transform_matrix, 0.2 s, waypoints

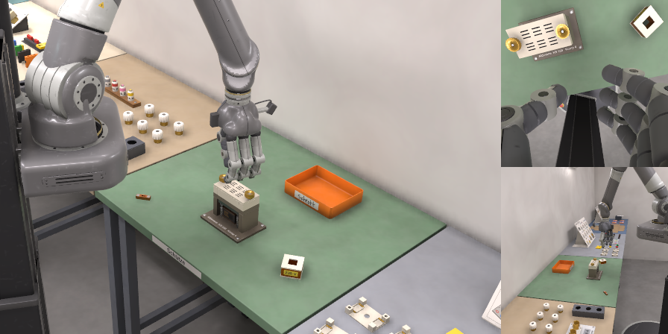R 431 109 238, 0 0 -100, 20 -98 0, 40, tips 0 -34 176, 30 29 178, 0 29 178, -30 29 178. Base. Camera 62 -1297 1123, 24 82 -52, 97 -25 4
matrix: 0.980 0.200 -0.004 0.431 0.200 -0.980 -0.003 0.109 -0.005 0.002 -1.000 0.238; gripper: 0.040; thumb: 0.000 -0.034 0.176; index: 0.030 0.029 0.178; middle: 0.000 0.029 0.178; ring: -0.030 0.029 0.178
base: 0.000 0.000 0.000

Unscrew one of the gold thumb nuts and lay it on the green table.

matrix: 0.986 -0.165 -0.005 0.435 -0.165 -0.986 -0.001 0.167 -0.005 0.002 -1.000 0.234; gripper: 0.035; thumb: 0.000 -0.028 0.175; index: 0.030 0.027 0.178; middle: 0.000 0.027 0.178; ring: -0.030 0.027 0.178
